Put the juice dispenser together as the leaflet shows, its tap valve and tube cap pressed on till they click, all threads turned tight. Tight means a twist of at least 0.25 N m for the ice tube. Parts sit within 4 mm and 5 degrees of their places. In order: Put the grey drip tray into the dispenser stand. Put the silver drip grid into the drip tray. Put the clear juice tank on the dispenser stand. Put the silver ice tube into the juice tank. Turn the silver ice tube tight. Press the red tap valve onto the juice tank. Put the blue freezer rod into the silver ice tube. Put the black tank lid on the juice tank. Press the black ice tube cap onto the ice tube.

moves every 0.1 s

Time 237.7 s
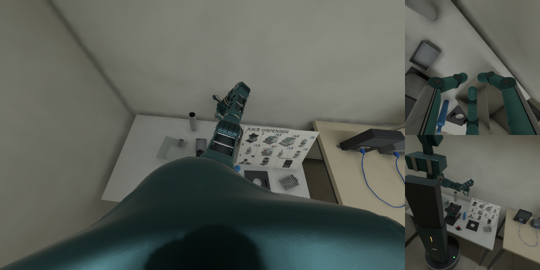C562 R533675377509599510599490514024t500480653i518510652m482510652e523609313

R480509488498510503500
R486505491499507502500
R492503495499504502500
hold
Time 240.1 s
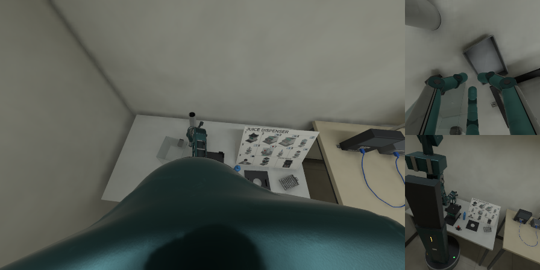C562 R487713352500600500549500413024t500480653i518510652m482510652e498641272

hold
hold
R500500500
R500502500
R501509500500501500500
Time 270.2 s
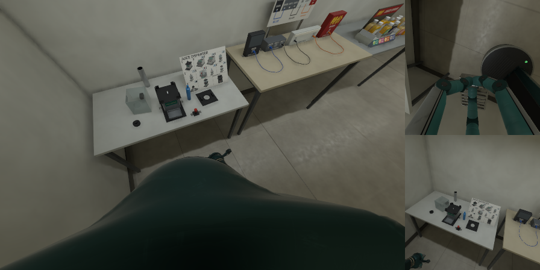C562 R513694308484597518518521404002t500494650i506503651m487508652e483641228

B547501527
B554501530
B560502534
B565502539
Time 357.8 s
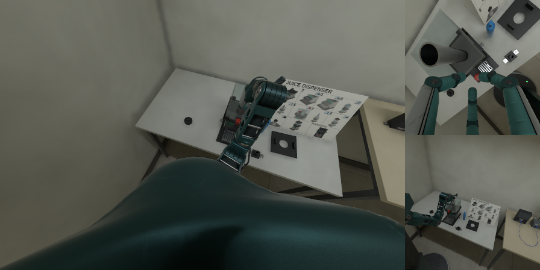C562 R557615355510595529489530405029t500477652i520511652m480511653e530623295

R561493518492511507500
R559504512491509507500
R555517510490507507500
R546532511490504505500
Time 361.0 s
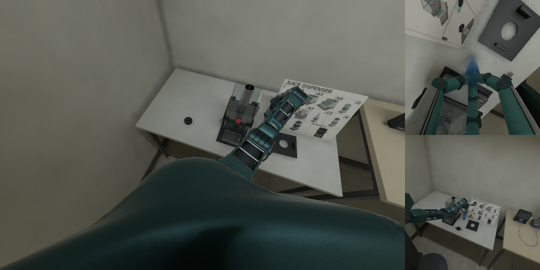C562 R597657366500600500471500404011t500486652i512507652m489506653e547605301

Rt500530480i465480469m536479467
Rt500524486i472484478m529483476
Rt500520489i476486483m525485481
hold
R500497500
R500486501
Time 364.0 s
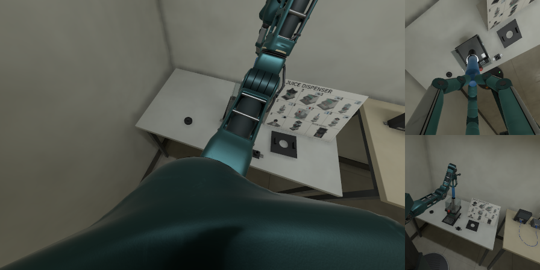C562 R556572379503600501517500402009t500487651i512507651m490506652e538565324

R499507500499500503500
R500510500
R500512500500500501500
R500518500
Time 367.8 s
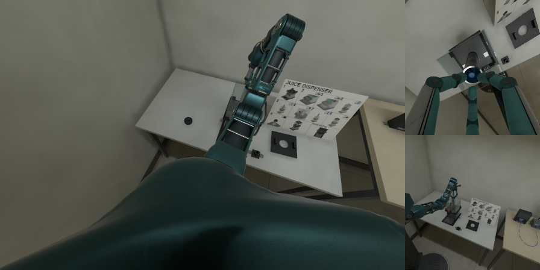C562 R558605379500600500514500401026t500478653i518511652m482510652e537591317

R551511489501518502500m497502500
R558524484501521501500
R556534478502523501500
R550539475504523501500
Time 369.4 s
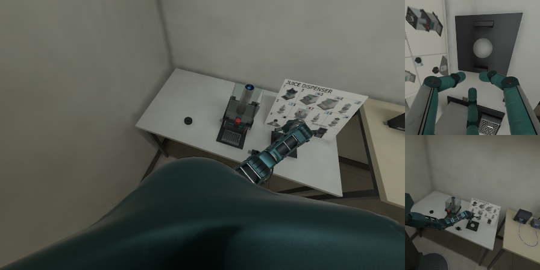C562 R617673345506597525430522432031t500476652i521512653m479512652e547621281

R503515497501502499500
R500507499
hold
hold
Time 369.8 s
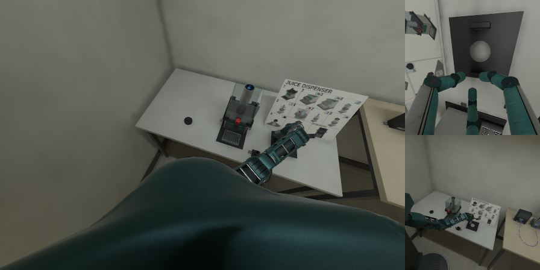C562 R617677345507596525429523433031t500476652i521512653m479512652e546622281

R500500500
R500504500
R500512500499501500500
R500518500
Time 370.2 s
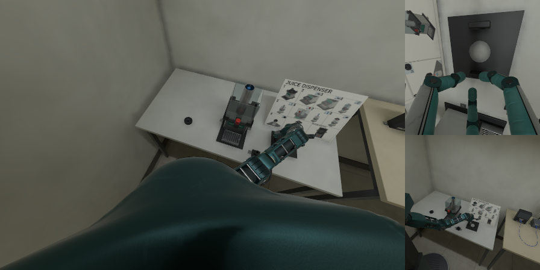C562 R617679345507597525429523433031t500476652i521512653m479512652e546622281

R500521500
R500519500
R500516499
R500511499
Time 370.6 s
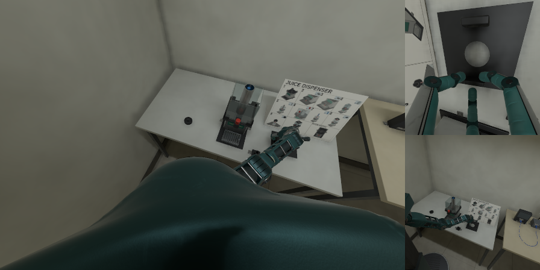C562 R617687344507597524429522434031t500476652i521512653m479512652e547620282

hold
hold
hold
R499501500t500505500i495497500m504498500
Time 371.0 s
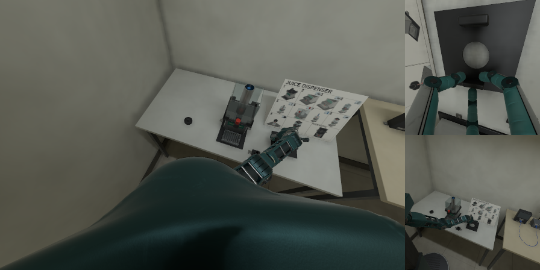C562 R617688344507597524429522434031t500476652i521512653m479512652e548620282

R500502500
R500503501t500505500m504498500
R500502501t500505500i495497500m504498500
Rt500505500i495497500m499500500
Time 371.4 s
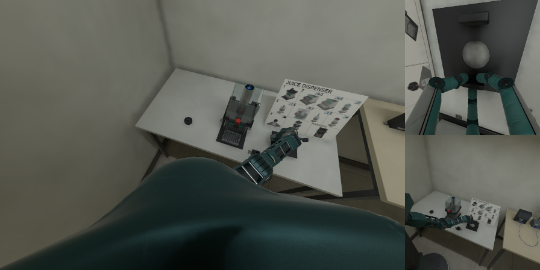C562 R617689345507597524429522434019t500483652i515509653m483510653e548620282

R500501500t500505500i495497500
Rt500505500i499500500
Rt500505500
Rt500505500
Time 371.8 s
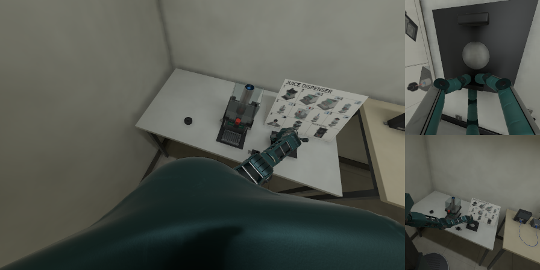C562 R617689345507597524429522434016t500488653i513507653m481511653e548620282

Rt500505500
Rt500505497i492496496m507496497
Rt500511493i483490490m517490491
Rt500512492i482489488m519489489
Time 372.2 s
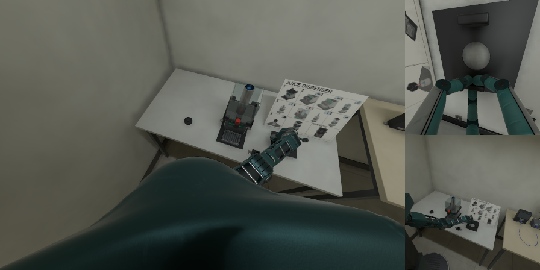C562 R617689345507597524429522434007t500492651i507504650m483510652e548620282

R500500500t500512493m520489489
Rt500514492i483491489m523487486
Rt500517490i481489486m526485483
hold
Rm526484483
R500498500
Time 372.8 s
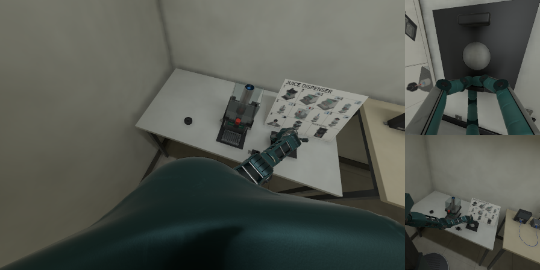C562 R617689345507597524429522434006t500493651i506504649m483510651e548620282

R499489499500498500500t500516489i480488484m526485483
R497480498499495500500
R492474496496488501500
R486474493493481501500t500518488i478488483m527484482
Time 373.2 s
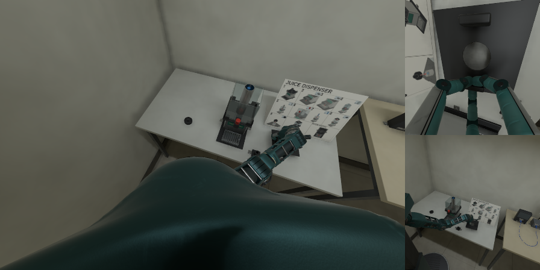C562 R615681343504598522437519425006t500493650i506503649m483510651e547621281

R482474490492474501500t500520486i476486479m530483478
R480476490493470500500t500523484i473484476m533481475
R482478491494467498500t500524482i472484474m534480473
R484480491495467496500
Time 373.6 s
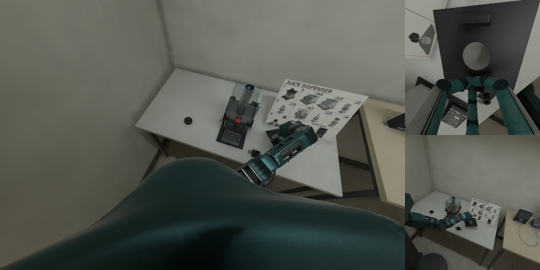C562 R607672339499599513473512404005t500494650i506503649m483510651e548622280

R486482491496467495500
R487485493496467495500
R489488495497467494500
R491490496498467494500
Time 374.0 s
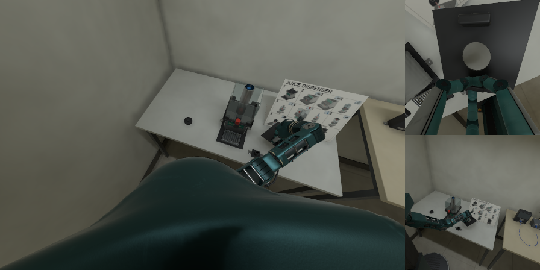C562 R602667336503600508520507402005t500494650i506503649m483510651e549620279

R493494497498467494500
R495496499498467494500
R495500501498468493500
R496503502498468493500
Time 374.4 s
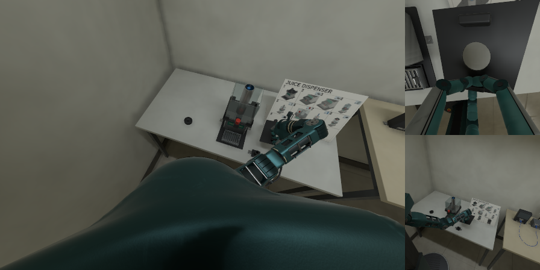C562 R600666336509599508562501421005t500494650i506503649m483510651e551617281

R497506503497468493500
R498508504497468494500
R499509505497468493500
R500509505496468493500
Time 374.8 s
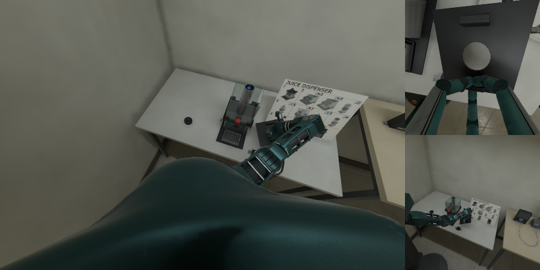C562 R600669337515599509590491457005t500494650i506503649m483510651e553613286

R501508504496468492500
R503506503496468492500
R505504502495468491500
R507502502494468491500
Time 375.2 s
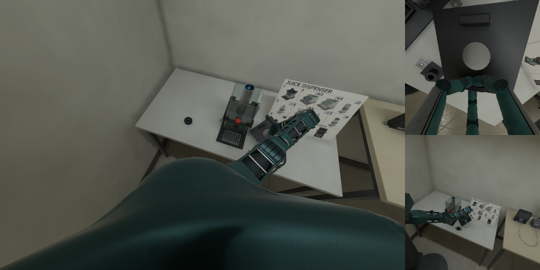C562 R602672339522597511597478502005t500494650i506503649m483510651e555607291

R508499502494469491500
R509496502494469491500
R510492503494469491500
R511489504494469491500
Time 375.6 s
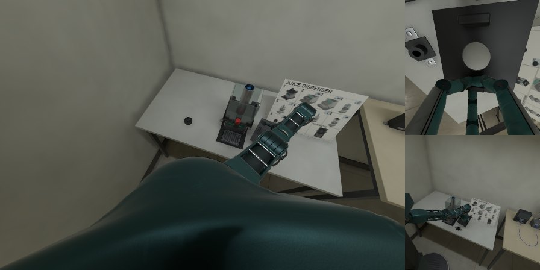C562 R606670340529595514584468545005t500494650i506503649m483510651e555602296

R510486505493469492500
R510483507493469492500
R510479509493469492500
R508477511492469493500
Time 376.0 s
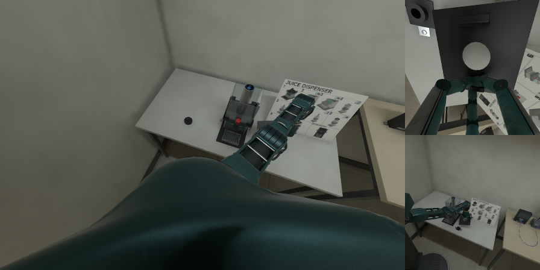C562 R610663343532593518552467579005t500494650i506503649m483510651e554598300

R507472513492468493500
R506469514492468493500
R503465516492469494500
R500462518492469494500
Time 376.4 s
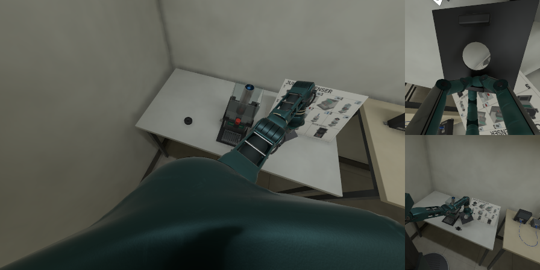C562 R613650349531592522509474596005t500494650i506503649m483510651e552596304

R496458519492468495500
R493457519491468495500
R488454520491468495500
R484454519492469495500
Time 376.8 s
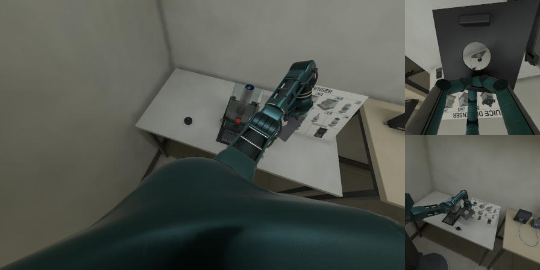C562 R609632357527593524464486592005t500494650i506503649m483510651e548593309

R478455519492468496500
R474457518492468496500
R470460517492468496500
R467464516492468496500
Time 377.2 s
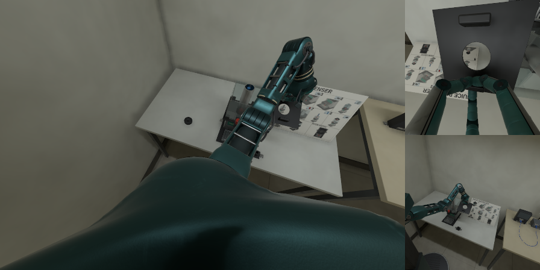C562 R598615364521594525427498568005t500494650i506503649m483510651e542593313

R463469516492468496500
R461474515493468497500
R460480515493468497500
R459484515494467496500
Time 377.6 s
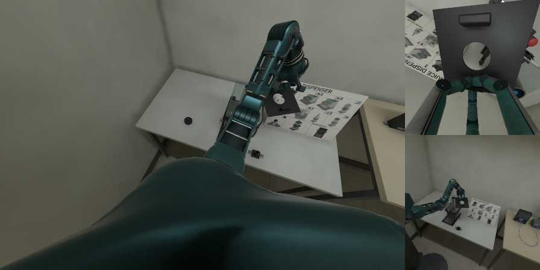C562 R582605371515596524404508528005t500494650i506503649m483510651e535594317

R458488516494467496500
R458491515495468495500
R458494515495468495500
R458496515496469495500
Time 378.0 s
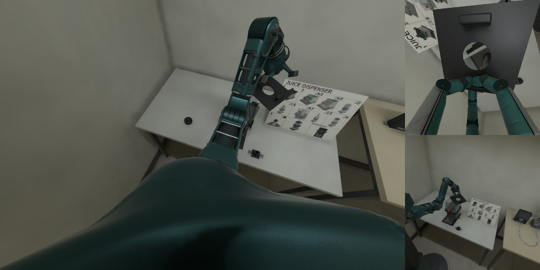C562 R565601377511597523403515482005t500494650i506503649m483510651e526597319

R461498514497471495500
R464500512498473495500
R469502510499477495500
R474505508499482496500
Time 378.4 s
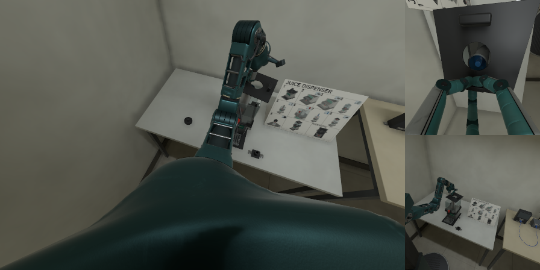C562 R550602382510597524417521449005t500494650i506503649m483510651e519601320

R481507506499486497500
R487508504500490498500
R493506502
hold
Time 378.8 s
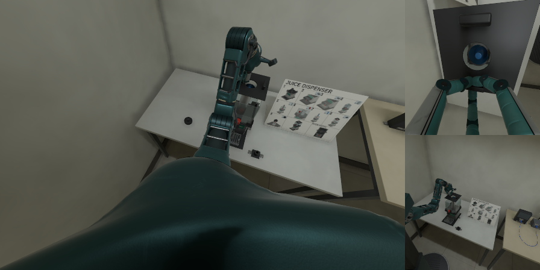C562 R546605383510596525424523439005t500494650i506503649m483510651e516604318

hold
hold
R500504500499499500500
R499510500498499500500
R499515500
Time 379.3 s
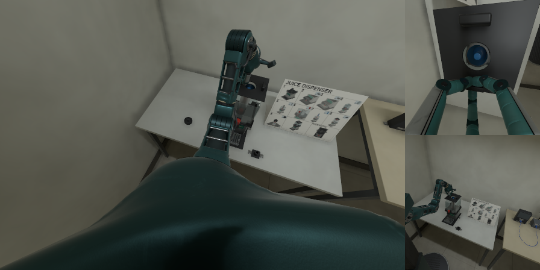C562 R545608383509597523424522438005t500494650i506503649m483510651e516605318

R500517500499500499500
R500518500497500498500
R499518500494500497500
R499513501495500497500
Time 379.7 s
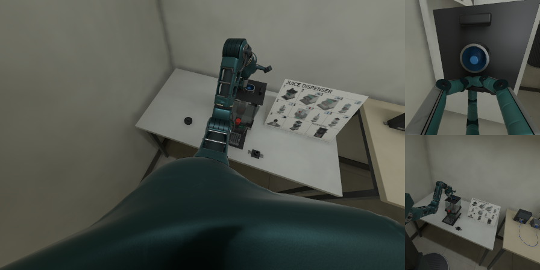C562 R545615383512598518425520437005t500494650i506503649m483510651e515608316

R499509501497500498500
R499505501
R499502502
R499501502
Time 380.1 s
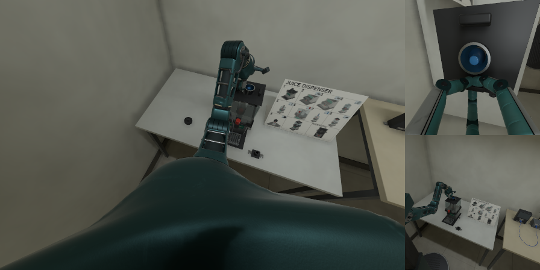C562 R545617384513598516425520437005t500494650i506503649m483510651e514609316

R499501501501500501500
R500502500503500502500
R500503498505500502500
R500503498505499501500
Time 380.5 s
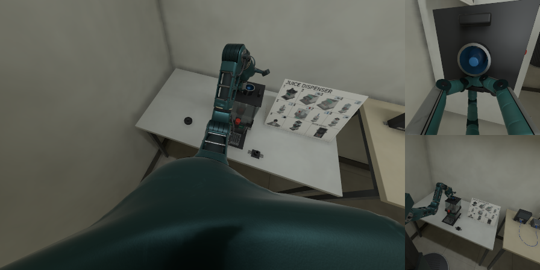C562 R545618384510597521425522438005t500494650i506503649m483510651e514610314

R500502498503499501500
R500501498502500501500
R501501498
hold
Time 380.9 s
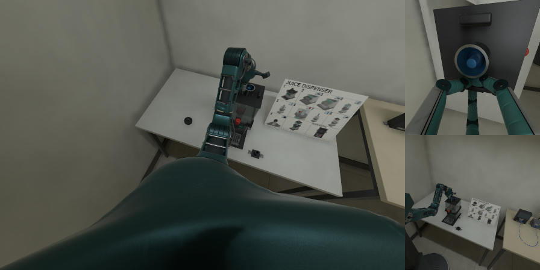C562 R546619383509597524425522438005t500494650i506503649m483510651e515612313

hold
R500499499
hold
R500500500t500523484i472484475m534481474
Rt500514490i481489485m526485483
R500501500t500496498i500500497m510494495
Rt500484502i514508503m497502501
R500500500t500482503i516509504m495503501
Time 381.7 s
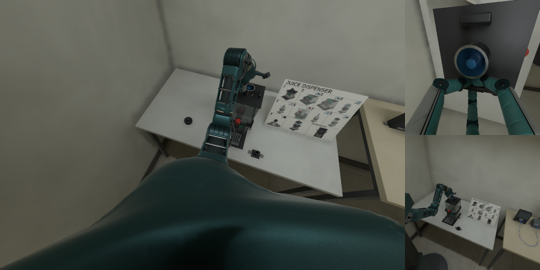C562 R546619383509597524425522438011t500489649i508505648m483510651e515613313

R500499500t500482504i517510505
R500498500t500493501i509505502
R500497499t500499500
R500495500t500503499i505503501
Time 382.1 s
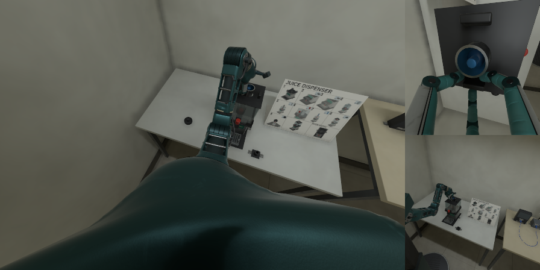C562 R546618383509597523425522438034t500473652i522513652m479512652e515612313

Rt500502500i502501501
Ri499499500
hold
Ri498499499
R499498500t500497500i501500500m498501500
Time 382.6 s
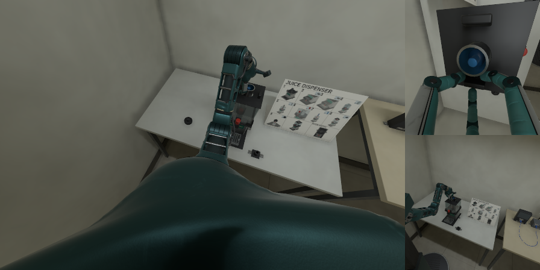C562 R546617383509597524425522438034t500475652i522513652m478513652e515612313

R498488500
R494479501499499500500t500498500
R478487502497496500500
R461503503496493501500
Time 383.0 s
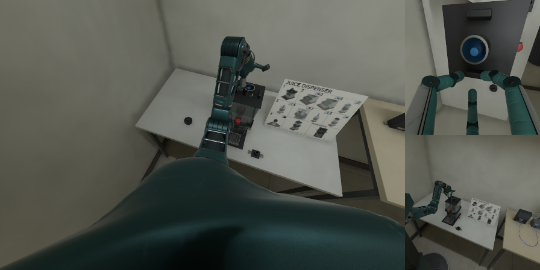C562 R539612384508597522427521435038t500473652i523513653m477513652e514608316

R449521504495490501500
R447532504495489501500
R449541504494489501500
R452545504494489501500
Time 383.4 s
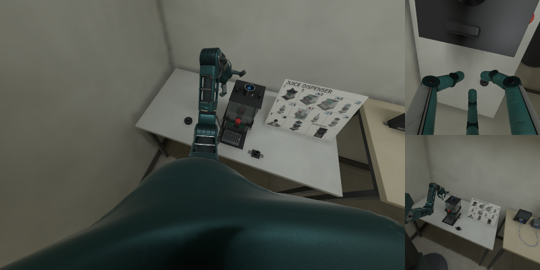C562 R519626385505599515438514423038t500473652i523513653m477514652e504613314

R454546504495489501500
R455546503495489501500
R455547501495489501500
R454547500495489501500
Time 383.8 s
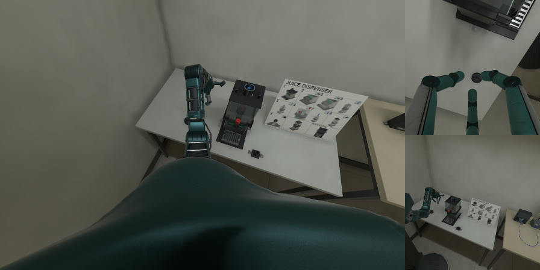C562 R500645386502600507450507414038t500473652i523513653m477514652e495619309

R455547500496489501500
R457546500496489501500
R461543499497490501500
R465538499497491501500
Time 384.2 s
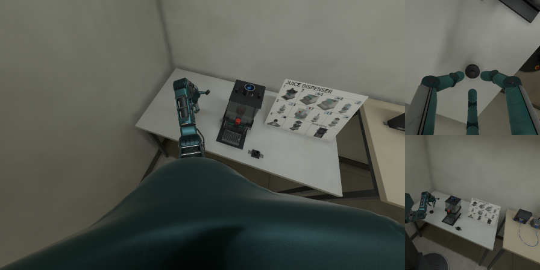C562 R483663385500600502464502407038t500473652i523513653m477514652e489622305

R472533498498493500500
R479528499499495500500
R487523499500497501500
R493517499500498501500
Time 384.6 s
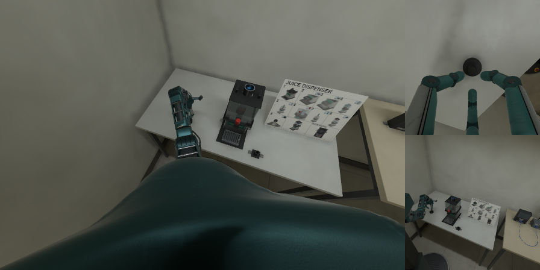C562 R475674385500600500470500405038t500473652i523513653m477514652e485622304

R498510499
hold
hold
hold
R501508501
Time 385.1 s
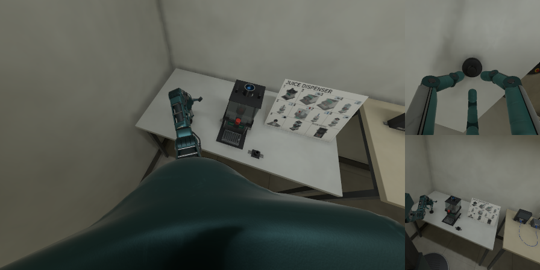C562 R475676385500600500471500404038t500473652i523513653m477514652e485622304

R502517501
R502522501
R501522500
R500518500
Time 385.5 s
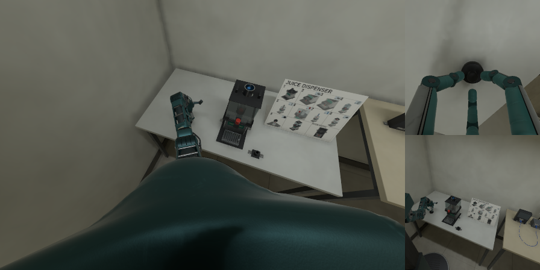C562 R475684385500600499471499404038t500473652i523513653m477514652e485622304

R500514500
R500508500
hold
hold
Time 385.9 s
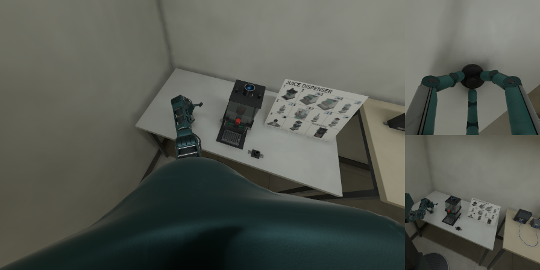C562 R475688385500600500471500404038t500473652i523513653m477514652e485622305

hold
R500500500t500503500i497498500m502499500
R500501500t500505500i495497500m504498500
Rt500505500
R500501501t500505500i495497500m504498500
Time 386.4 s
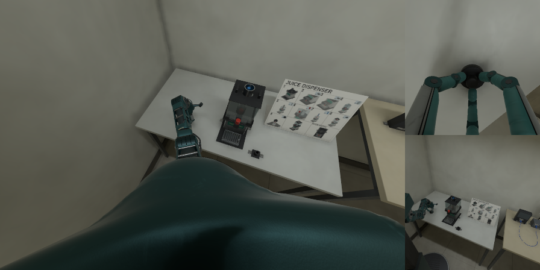C562 R475688385500600500471500404030t500477652i520511653m479512652e485622305

Rt500505500i495497500m504498500
Rt500505500i495497500m504498500
R500500500t500505500i495497500m504498500
Rt500505498i493496496m506496497
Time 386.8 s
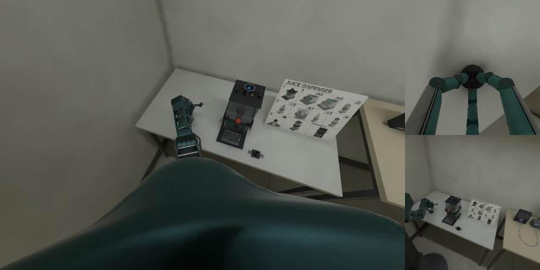C562 R475688385500600500471500404021t500482653i516509654m482510653e485621305

Rt500516491i479488486m520488487
Rt500526484i468481474m532482476
Rt500529481i465480470m535480472
Rt500528482i466480471
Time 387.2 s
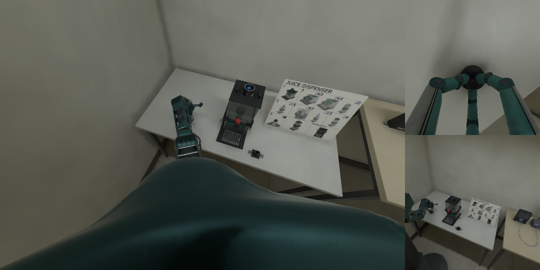C562 R475689385500600500471500404017t500484651i514508651m484509651e485622305

Rt500527483i466481472
hold
R500498500
R502488500500501500500
R505476501500502500500
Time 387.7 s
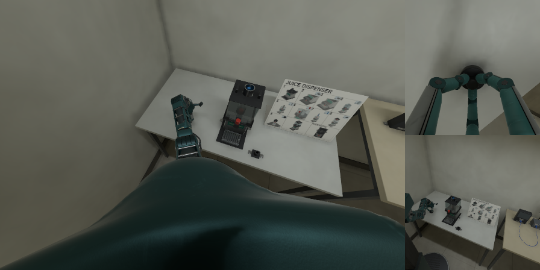C562 R476686385500600500470500405017t500484651i514508651m484509651e485622304

R513464502500504500500
R522458501500506500500
R530452499500508500500
R535449497499509500500
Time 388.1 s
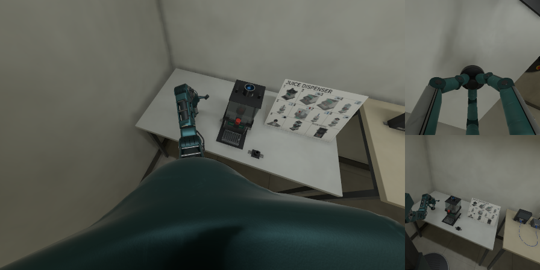C562 R485668385500600501461500408017t500484651i514508651m484509651e488622304

R538447496499510501500
R539447496499511501500
R539448497499511500500
R538448499499511499500
